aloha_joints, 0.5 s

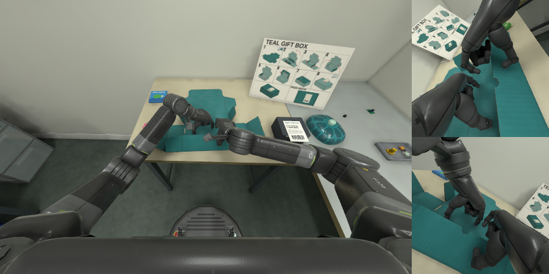R joints 54 36 -77 118 10 -72 83, 467 -49 40, 22 21 -95, 97 5 23, 34, tips 15 13 110, 15 81 112, 6 43 74, -10 40 66, -21 39 59. L joints 43 12 -37 85 50 -77 -27, 511 12 16, 1 0 -100, -41 91 -1, 57, tips 11 2 124, 14 -95 126, 6 -44 67, -10 -41 60, -21 -41 54. Torso joints 277. Base. Head 0 52. Camera 89 0 557, 57 0 -82, 0 -100 0
[0.754, 0.214, -0.649, 1.486, 0.881, -1.346, -0.476, 0.59, 0.011, 0.002, 0.124, 0.014, -0.095, 0.126, 0.006, -0.044, 0.067, -0.010, -0.041, 0.060, -0.021, -0.041, 0.054, 0.939, 0.631, -1.338, 2.066, 0.182, -1.254, 1.444, 0.36, 0.015, 0.013, 0.110, 0.015, 0.081, 0.112, 0.006, 0.043, 0.074, -0.010, 0.040, 0.066, -0.021, 0.039, 0.059, 0.277, 0.000, 0.000, 0.000, 0.002, 0.908]

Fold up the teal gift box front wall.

[0.741, 0.216, -0.651, 1.481, 0.878, -1.338, -0.480, 0.43, 0.015, -0.003, 0.125, 0.015, -0.090, 0.126, 0.006, -0.044, 0.067, -0.010, -0.041, 0.060, -0.021, -0.041, 0.054, 0.998, 0.726, -1.401, 2.343, 0.185, -1.378, 1.323, 0.72, 0.015, -0.012, 0.123, 0.016, 0.105, 0.123, 0.006, 0.043, 0.074, -0.010, 0.040, 0.066, -0.021, 0.039, 0.059, 0.277, 0.000, 0.000, 0.000, 0.002, 0.908]
